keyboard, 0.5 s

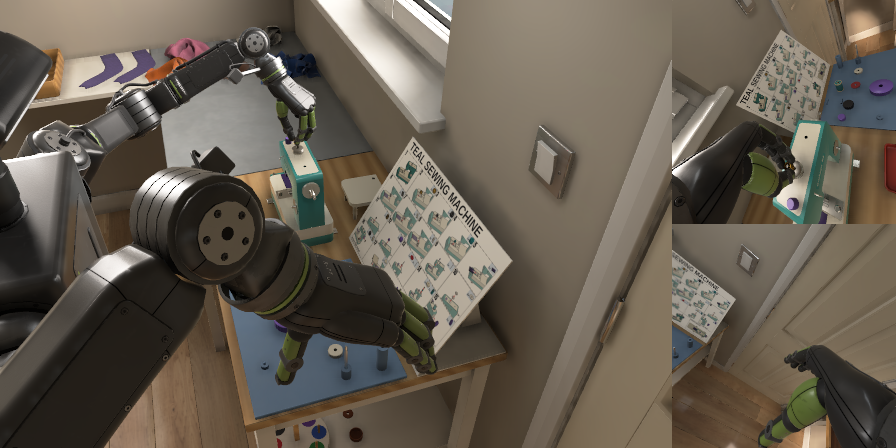R 7 419 314, 0 100 0, 96 0 29, 96, tips 15 -12 123, 21 106 124, 4 106 125, -13 107 122, -28 104 102. L -100 684 1125, -1 100 1, -89 -1 46, 4, tips 15 -35 124, 24 -54 125, 6 -55 125, -10 -43 56, -22 -42 51. Base. Camera 930, -1 64 77, 100 1 0

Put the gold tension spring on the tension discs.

L> f11 x4
